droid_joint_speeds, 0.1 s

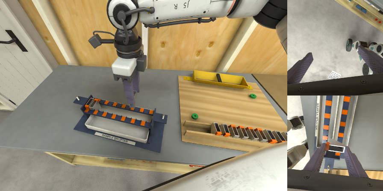R joints 113 24 -103 99 -69 84 14, 430 -73 220, -1 -1 -100, 85 -53 -1, 51. L joints 60 133 -52 136 114 -86 26, 180 450 235, 0 0 -100, 29 -96 0, 128. Torso joints 393. Base. Head -17 48. Camera 145 -23 540, 63 -20 -75, -30 -96 0

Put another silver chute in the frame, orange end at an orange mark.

[-0.16, -0.72, 0.07, -0.89, 0.03, 0.07, -0.14, 0.68, 0.00, 0.00, 0.00, 0.00, 0.00, 0.00, 0.00, 0.00, 0.000, 0.000, 0.000, 0.00, 0.00, 0.00]
